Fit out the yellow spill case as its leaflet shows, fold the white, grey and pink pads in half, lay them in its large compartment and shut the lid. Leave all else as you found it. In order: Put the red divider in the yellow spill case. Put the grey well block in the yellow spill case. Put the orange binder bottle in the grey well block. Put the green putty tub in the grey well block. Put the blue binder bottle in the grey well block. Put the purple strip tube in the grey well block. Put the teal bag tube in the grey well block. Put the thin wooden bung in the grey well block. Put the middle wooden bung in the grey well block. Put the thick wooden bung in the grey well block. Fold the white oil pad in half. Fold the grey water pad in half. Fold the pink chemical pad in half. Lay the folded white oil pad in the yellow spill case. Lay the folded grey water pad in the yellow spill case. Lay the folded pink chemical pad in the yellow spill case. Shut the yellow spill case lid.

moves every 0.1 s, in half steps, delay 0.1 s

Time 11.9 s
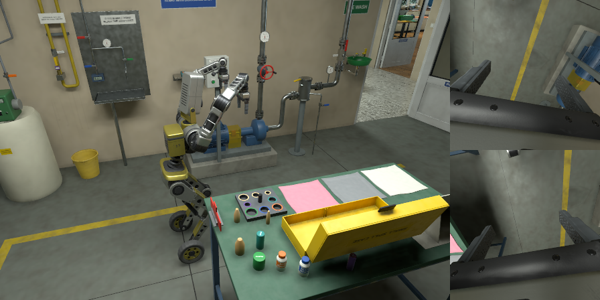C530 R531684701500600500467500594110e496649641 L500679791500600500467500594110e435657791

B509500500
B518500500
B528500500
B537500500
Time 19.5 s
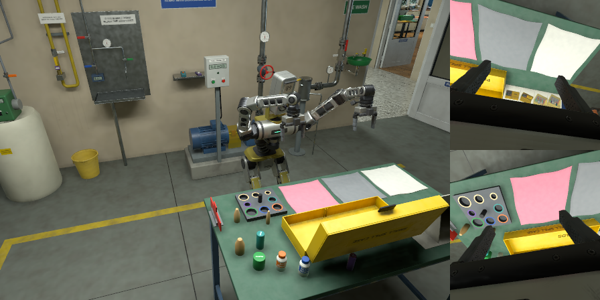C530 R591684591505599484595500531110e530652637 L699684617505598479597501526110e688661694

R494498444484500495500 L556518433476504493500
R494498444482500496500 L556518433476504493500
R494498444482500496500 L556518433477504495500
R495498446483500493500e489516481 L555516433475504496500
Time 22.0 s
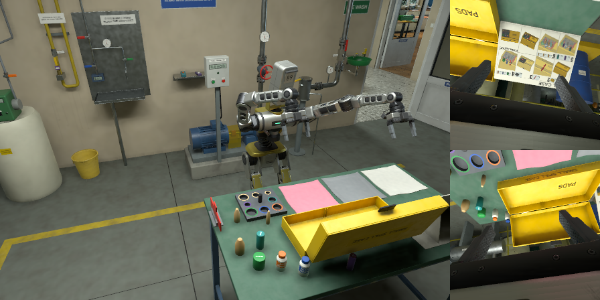C530 R588665559515587453595500532110e528642629 L732677579512577437598500518110e690663670

hold
hold
hold
L500498500
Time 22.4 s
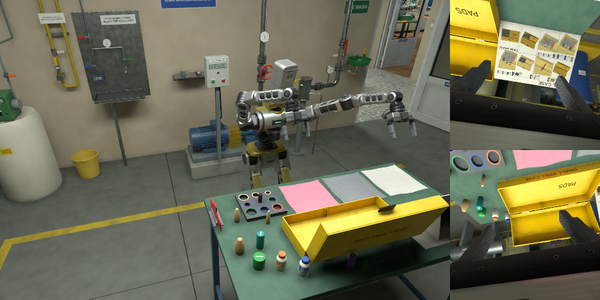C530 R588665559515587453595500531110e527641629 L732677579512577437598500518110e691662671

L503498501
L506498503500500496500
L512494505500498491500
L520490507499496487500
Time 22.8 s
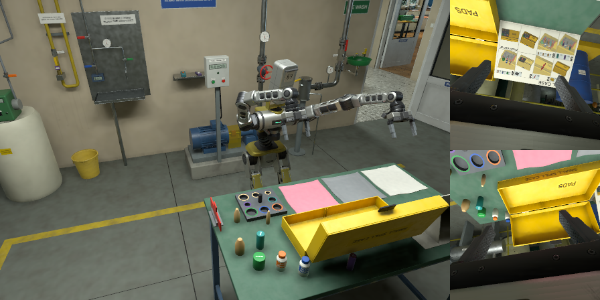C530 R588665559515587453595500531110e527641629 L733677579513577437598499518110e691662671

L528486510501494481500
L535482513502494478500
L538480516500492475500
L543476520500492470500
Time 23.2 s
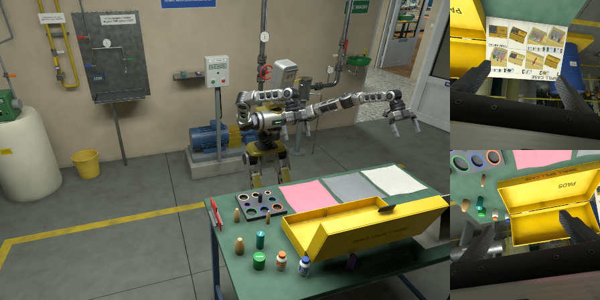C530 R588665559515587453595500531110e527641629 L738674582525575438597486522110e691660673

L547474522501494465500
L551470527502494462500e504478532
L552468528501494461500e504476537
L554466532501496456500e507480542
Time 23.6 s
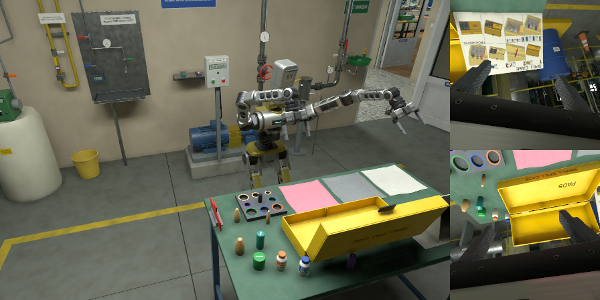C530 R588665559515587453595500531110e527641629 L748668586545566440589463526110e693657680

L551468534503498455500e509482545
L547470536503502455500e508484548
L544474538505506454500e507484551
L537484539507508455500e509488554
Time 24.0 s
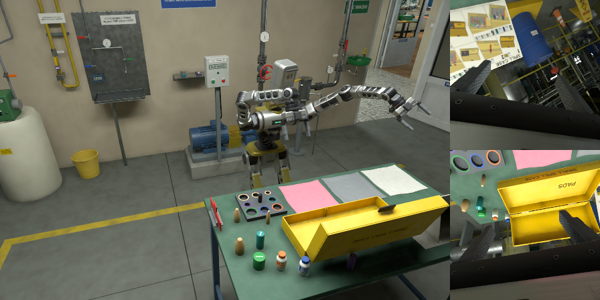C530 R588665559515587453595500531110e527641629 L759661594565549442572436526110e694653689

L530494538508512457500e512490560
L525506541507518459500e513496566
L519520547507524462500e516506575
L514534550504526470500e522520582
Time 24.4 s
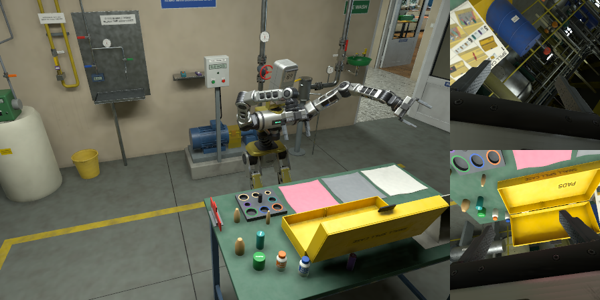C530 R588665559515587453595500531110e527641629 L765660602572530438549414516110e697651702

L510542552499528478500e528538585
L508544548491530484500e535558584
L503544539484530491500e536574574
L496540525479528495500e533586560
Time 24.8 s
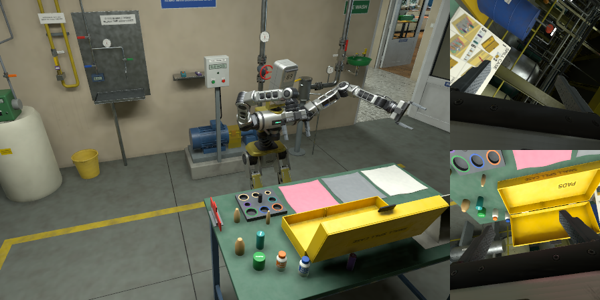C530 R588665559515587453595500532110e527641629 L767668613562517424535407508110e702658720

L486536512476526497500e530594543
L472534499476528497500e526602531
L454530487474532498500
L434520470471536498500
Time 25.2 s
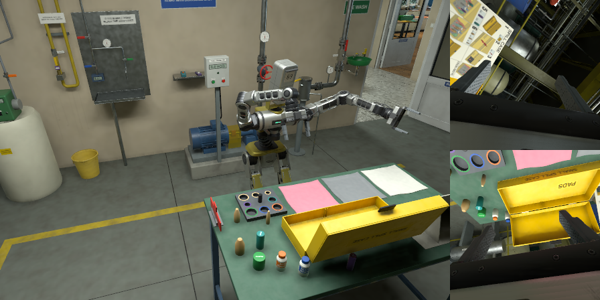C530 R588665559515587453595500532110e527641629 L764676616545501411535408516110e709678730

L412502460469542497500
L398480460470546498500
L395458466472548499500e506562465
L390446474477550496500e504548461
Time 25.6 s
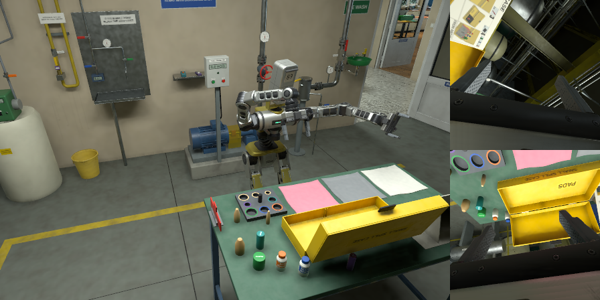C530 R588665559515587453595500531110e527641629 L747677609517480404540412525110e712698728

L386454480485552494500
L379464487492552489500
L367478491498554480500
L354496496503556473500
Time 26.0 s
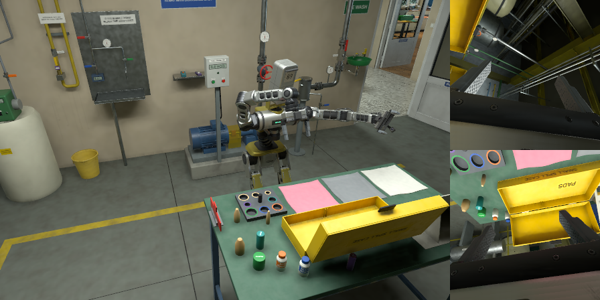C530 R588665559515587453595500531110e527641629 L722667604480469407545413520110e712705720

L343514502507556467500
L338530509509556458500e502492453
L342542516510556451500e500490450
L352550526511554449500e499484448
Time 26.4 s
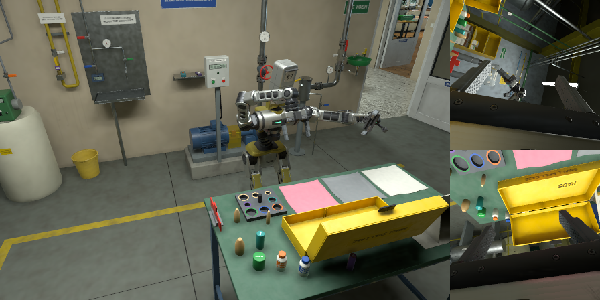C530 R588665559515587453595500531110e527641629 L689669603438483423526403500110e713706712

L368560534513552445500e497478449
L390564540512548443500e495474450
L412566544514542442500e494472451
L435564543514538442500e493470458
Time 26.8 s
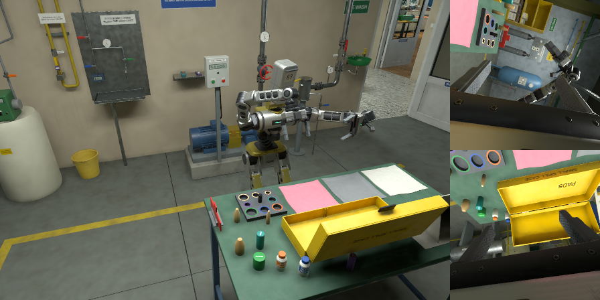C530 R588665559515587453595500531110e527641629 L661682609414520452484402488110e712702701

Re497498499 L454562541514534442500e492464461
L472558540514528442500e490458465
L488552536514524442500e489462467
L502542533512518443500e488462470
